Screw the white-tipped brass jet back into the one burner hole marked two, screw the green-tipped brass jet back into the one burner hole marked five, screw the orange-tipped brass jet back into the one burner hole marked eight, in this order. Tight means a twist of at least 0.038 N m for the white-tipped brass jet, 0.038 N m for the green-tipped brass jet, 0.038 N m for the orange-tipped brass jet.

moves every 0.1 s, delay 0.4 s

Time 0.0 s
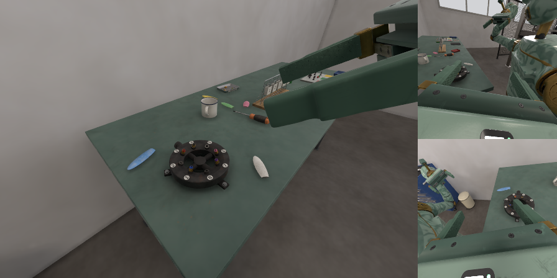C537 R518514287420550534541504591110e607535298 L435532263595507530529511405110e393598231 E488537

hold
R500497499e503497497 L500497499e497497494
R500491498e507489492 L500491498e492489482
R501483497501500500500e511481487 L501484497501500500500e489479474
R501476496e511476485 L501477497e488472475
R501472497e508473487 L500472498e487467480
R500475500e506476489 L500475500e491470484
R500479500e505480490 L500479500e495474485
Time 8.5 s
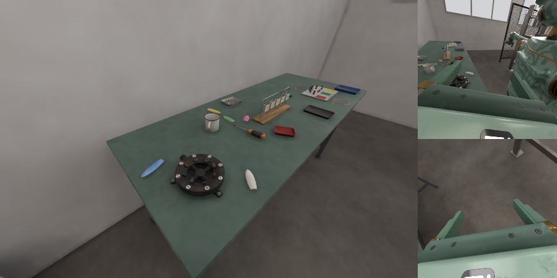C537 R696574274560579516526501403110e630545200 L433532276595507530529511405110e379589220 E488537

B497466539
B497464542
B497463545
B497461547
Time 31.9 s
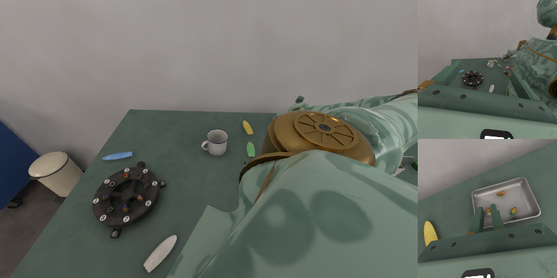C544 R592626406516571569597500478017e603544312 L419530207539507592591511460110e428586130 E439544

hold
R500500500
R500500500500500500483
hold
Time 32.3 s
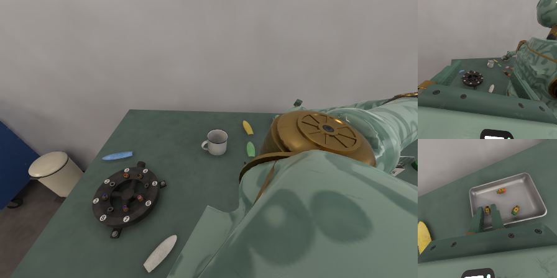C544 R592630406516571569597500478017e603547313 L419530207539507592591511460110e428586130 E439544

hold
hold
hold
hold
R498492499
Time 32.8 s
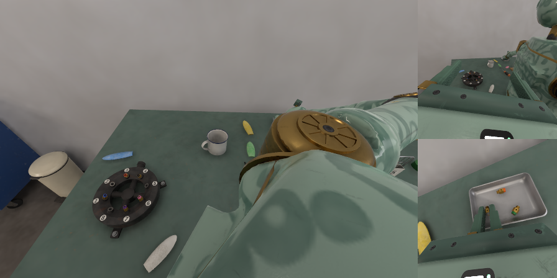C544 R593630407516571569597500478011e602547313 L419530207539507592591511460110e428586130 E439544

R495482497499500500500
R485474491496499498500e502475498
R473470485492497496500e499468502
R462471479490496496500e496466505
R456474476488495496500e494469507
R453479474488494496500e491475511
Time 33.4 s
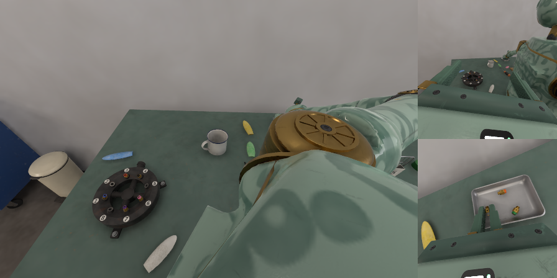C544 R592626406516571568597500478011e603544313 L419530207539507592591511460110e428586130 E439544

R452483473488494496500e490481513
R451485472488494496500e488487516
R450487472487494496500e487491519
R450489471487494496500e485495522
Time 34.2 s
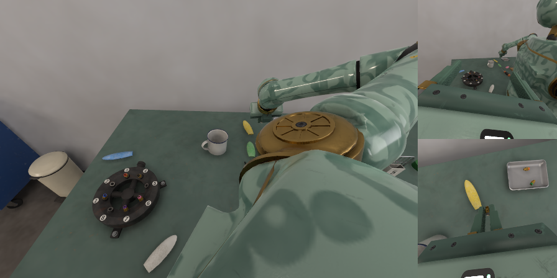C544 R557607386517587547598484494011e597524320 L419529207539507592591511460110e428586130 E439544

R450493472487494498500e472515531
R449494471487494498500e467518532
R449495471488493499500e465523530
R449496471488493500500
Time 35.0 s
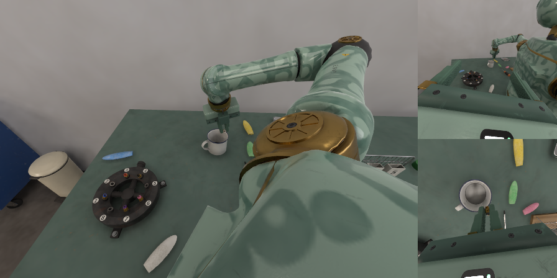C544 R515600361518597518596479519011e576532344 L419529207539507592591511460110e428586130 E439544

R449500472488493501500e448519510
R449499472488494502500
R450501472488494502500
R450502473489494503500
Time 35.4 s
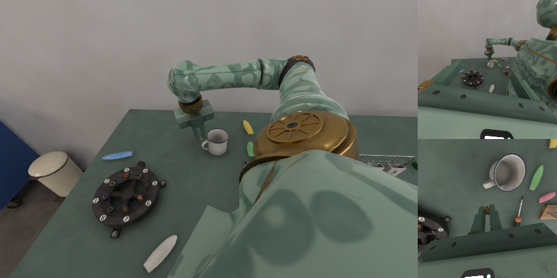C544 R493599350517599502594483531011e556545354 L419529207539507592591511460110e428586130 E439544

R449503473489493503500
R449504474489494503500
R449506475489494504500
R449509475489494505500
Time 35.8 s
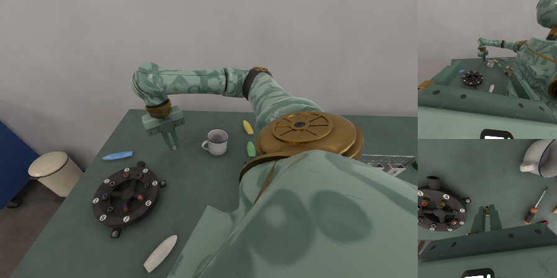C544 R471599338517598487590491543011e534552357 L419529207539507592591511460110e428586130 E439544

R450512477489494505500
R454516481490495505500
R460519485491496504500
R472519492493497504500
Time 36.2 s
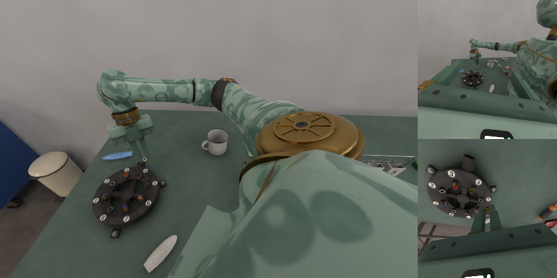C544 R449601327516595472585501552011e512558353 L419529207539507592591511460110e428586130 E439544

R484517498496498503500
R493511501498500502500
hold
hold
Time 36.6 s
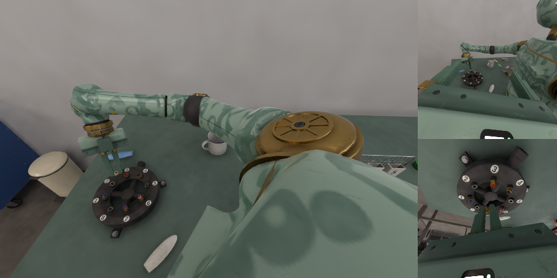C544 R430607318514590459580514558011e494565343 L419529207539507592591511460110e428586130 E439544

hold
hold
R499504501501499500500
R497509503
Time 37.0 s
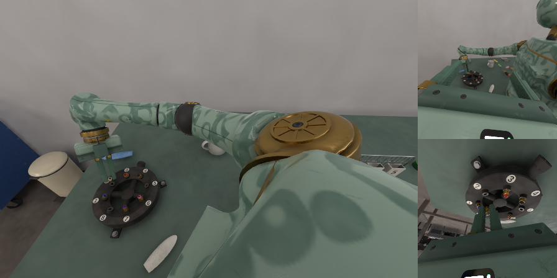C544 R425612317513588455579519558011e491568339 L419529207539507592591511460110e428586130 E439544

R496512503501499500500
R496511503502500501500
R497509502
R498506502
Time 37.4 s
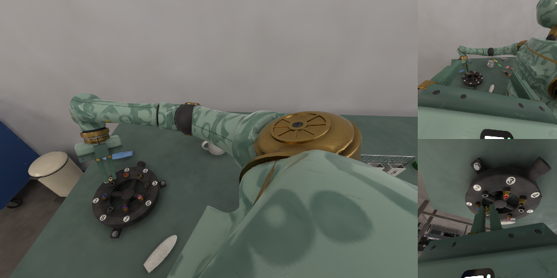C544 R424613317513589456578518559011e490568339 L419529207539507592591511460110e428586130 E439544

R498504501
R499503501
R500502500
R499502501500501500500
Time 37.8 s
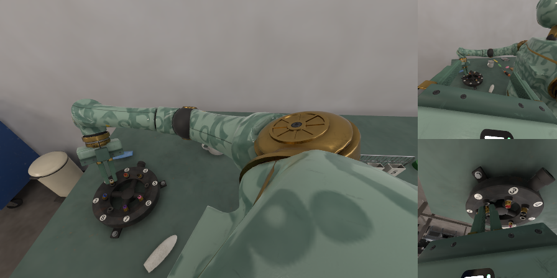C544 R423617318513589457578518560011e489570337 L419529207539507592591511460110e428586130 E439544

R500501501498507501500
R500501501495514503500
R500501502494517503500
R500501502494517503500
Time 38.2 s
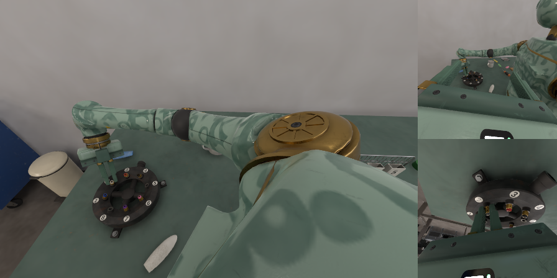C544 R422619319513589457578518560011e488570336 L419529207539507592591511460110e428586130 E439544

R500500502494517503500
R500500502494516503500e521512504
R500500502497511502500
hold
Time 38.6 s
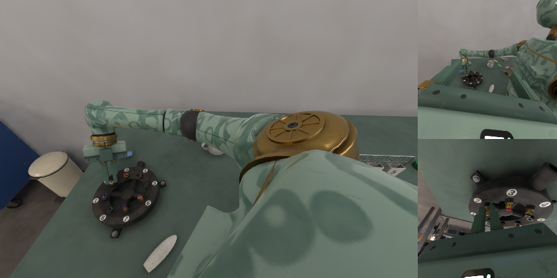C544 R422619318500586449587525542011e493573339 L419529207539507592591511460110e428586130 E439544

R499500502500501500500
hold
hold
R500498502
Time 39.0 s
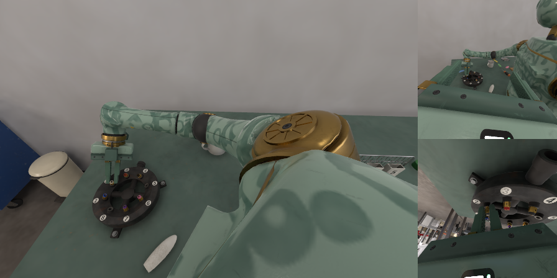C544 R422619318487582445593530523011e501578341 L419529207539507592591511460110e428586130 E439544

R501496501
hold
hold
hold
R501497502
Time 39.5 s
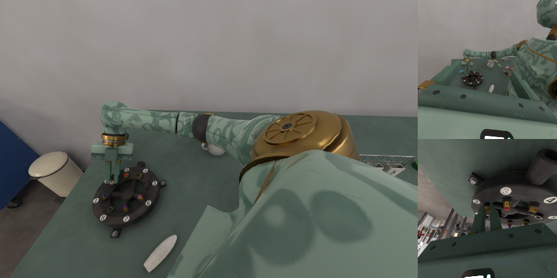C544 R422619318487582445593530523011e502578341 L419529207539507592591511460110e428586130 E439544

R500498502500500500514
hold
hold
hold
R500500499501500500500
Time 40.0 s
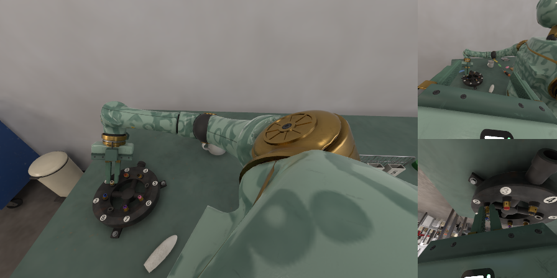C544 R423619318487582445593530523011e503578341 L419529207539507592591511460110e428586130 E439544

R501500499510503502500
R501500499520505504500
R501500499525502506500
R501501498528496506500
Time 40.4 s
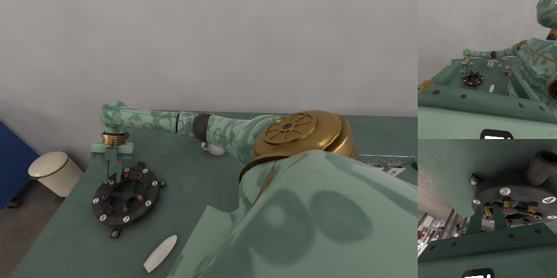C544 R422619319487582445593530523025e502578341 L419529207539507592591511460110e428586130 E439544

R500501499531488505500
R500501500533481506500
R500501500532478508500
R501501500530475509500
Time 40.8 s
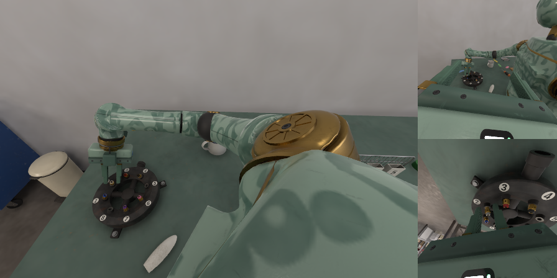C544 R422619319480592467592529526025e505577343 L419529207539507592591511460110e428586130 E439544

R500500500524468504500
R500500500518462497500
R500500500515460493500
R500499500515459493500
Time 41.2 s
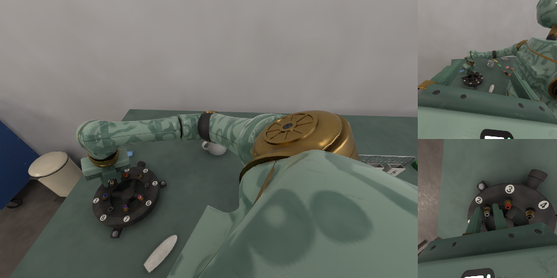C544 R422619319473596506579519559025e504577342 L419529207539507592591511460110e428586130 E439544

R501499500515459493500
R501500500514461493500
R500500500509475495500
hold
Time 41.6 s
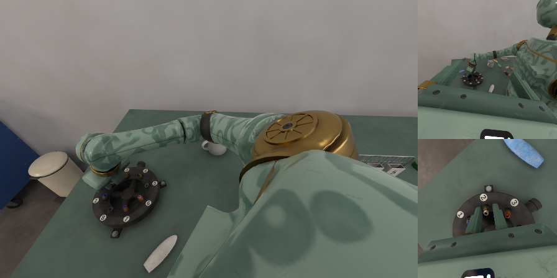C544 R422619318466592518537496593025e505577343 L419529207539507592591511460110e428586130 E439544

hold
hold
R500498498499500501493
R500498496498500501483
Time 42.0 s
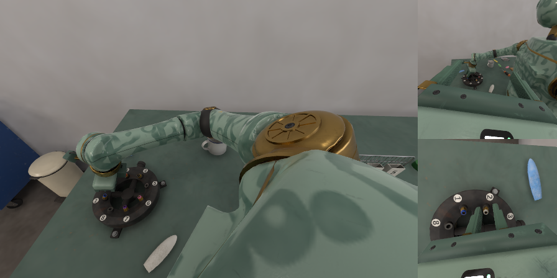C544 R422619319466592518485476596025e505575344 L419529207539507592591511460110e428586130 E439544

R500499497499500500500
R500499499498503500500
R500499499492521504500e501506497
R500499499485540507497
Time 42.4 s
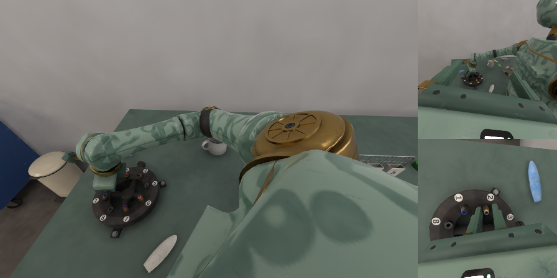C544 R422619318465592517484477596011e505575344 L419529207539507592591511460110e428586130 E439544

R500499499482549508500
R500499499481551509500
R500499499481552509500
R500499499481552509500
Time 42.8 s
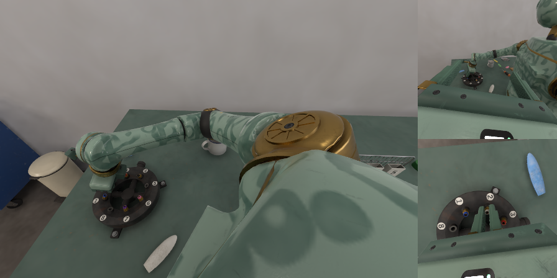C544 R422619318466592516505485599010e505575343 L419529207539507592591511460110e428586130 E439544

R500499499481551509500e501510494
R500499499480551509500
R500499499480551509500
R500499499481551509500
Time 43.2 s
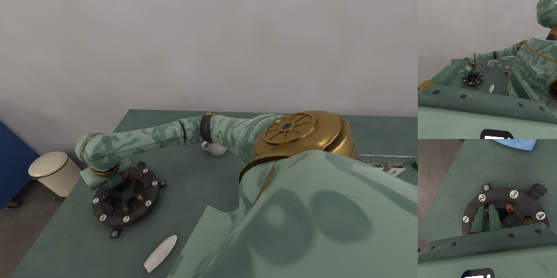C544 R422619318466592517572514568010e505578342 L419529207539507592591511460110e428586130 E439544

R500499499481551508500
R500499499481551508500e500510492
R500499499481551509500
R500500499481551509500
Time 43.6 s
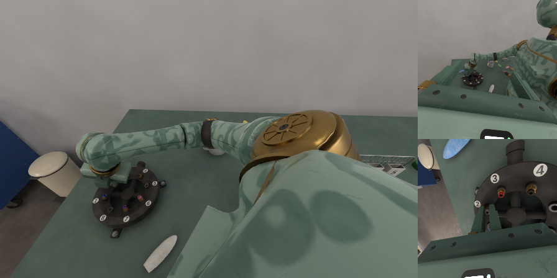C544 R422619318465592516593536494010e506582340 L419529207539507592591511460110e428586130 E439544

R500500499481551509500
R500500499481551509500
R501500499480551509500
R501500499480551509500e501512489
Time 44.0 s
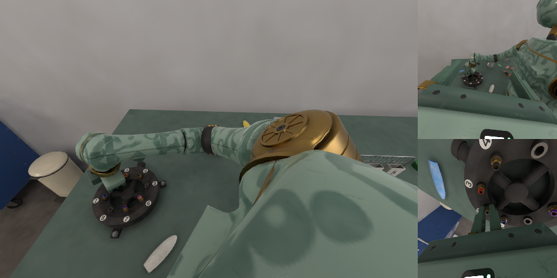C544 R422619318466592517555534424010e506586337 L419529207539507592591511460110e428586130 E439544

R501500499481551508500
R501500499481551508500
R501500499481551509500
R501500499481551509500e500514485
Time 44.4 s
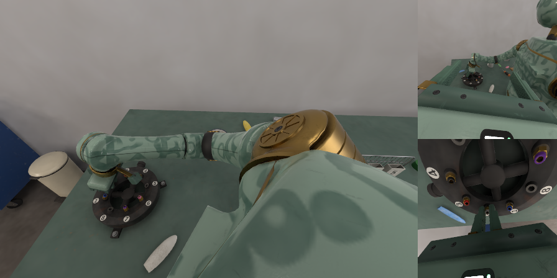C544 R422619318465592516482510402010e506589334 L419529207539507592591511460110e428586130 E439544

R501500499480551509500
R501500499480551509500
R501501499481551509500
R501501499482548508512
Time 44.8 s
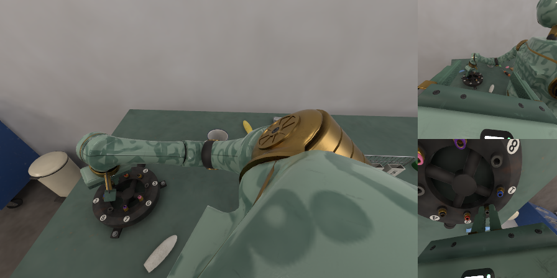C544 R422619318466592517420480443010e506594329 L419529207539507592591511460110e428586130 E439544

R501501500488530505500
hold
hold
R500499499500500500500
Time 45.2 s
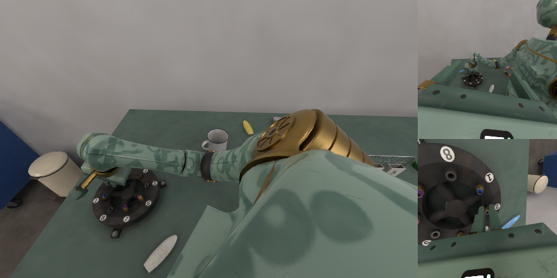C544 R422619318465592517410462520013e505600322 L419529207539507592591511460110e428586130 E439544

R500499499
hold
hold
R501500500508479496500
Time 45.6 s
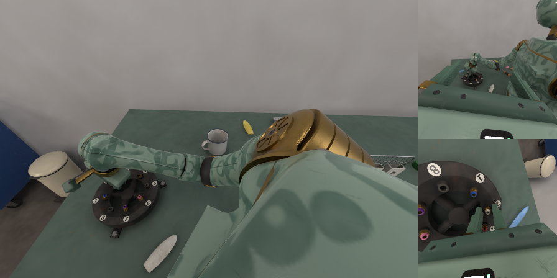C544 R422619318465592516416462538022e505602318 L419529207539507592591511460110e428586130 E439544

R500499500516458493500
R500499501519450492500
R501499500518450492500
R500499500518450491500
R500499500518450491500
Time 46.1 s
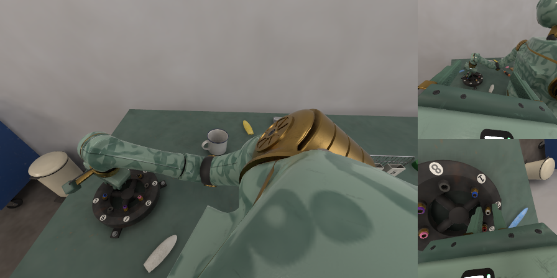C544 R422619317466593516411462526022e505601320 L419529207539507592591511460110e428586130 E439544

R500499500518450492500
R501499500518450492500
R501499500519450492500
R500499500519450491500
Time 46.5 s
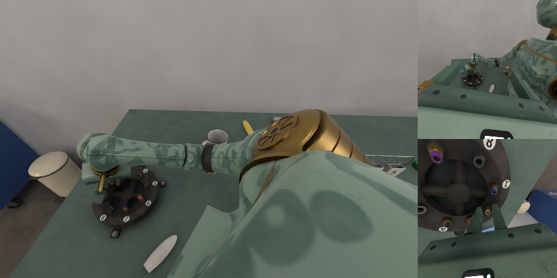C544 R422619318466592516416478450022e506595327 L419529207539507592591511460110e428586130 E439544

R500499500518450491500
R500500500518450491500
R500499499518449492500
R500499500519449492500
